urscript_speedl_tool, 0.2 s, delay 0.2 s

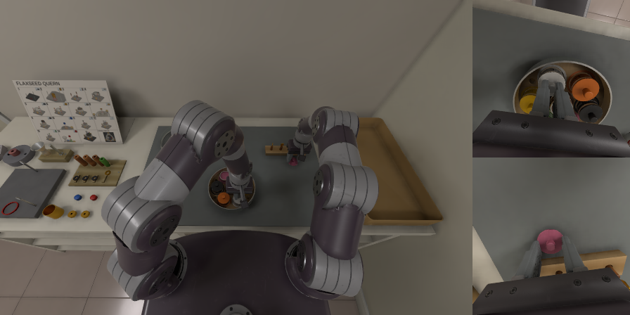R 278 754 518, 0 100 0, -100 0 -2, 38. L 11 717 311, 0 100 0, -100 0 1, 13. Base. Head 0 55. Camera 791, 0 82 57, 100 0 0

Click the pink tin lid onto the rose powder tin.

speedl(in_tool([-0.001, 0.001, -0.002, 0.00, 0.00, 0.00]), a=5) # right
rq_move(254) # right
speedl(in_tool([0.000, -0.003, 0.000, 0.00, 0.00, 0.00]), a=5) # left
rq_move(152) # left
set_base([0.000, 0.000, 0.00])
set_head([0.00, 0.00])
